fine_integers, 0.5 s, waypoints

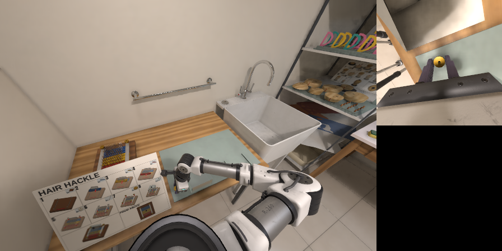R 538 -5 785, -1 26 -97, 100 8 1, 29. Base. Camera 253 -15 1473, 74 -14 -66, -18 -98 0
53802,-483,78478,-19913,-21672,-2696,2913,0,0,0

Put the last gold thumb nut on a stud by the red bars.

54003,-527,80007,-19917,-21670,-2689,31,4,1,0
